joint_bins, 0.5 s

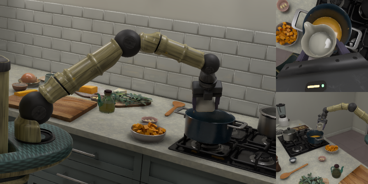R joints 13 48 -17 61 44 66 84, 720 -138 1095, 36 34 -87, 82 -56 12, 77. Torso joints 699. Camera -531 -1431 1595, 56 79 -25, 83 -56 9

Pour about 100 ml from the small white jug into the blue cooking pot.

133 162 113 55 108 152 156 155 128
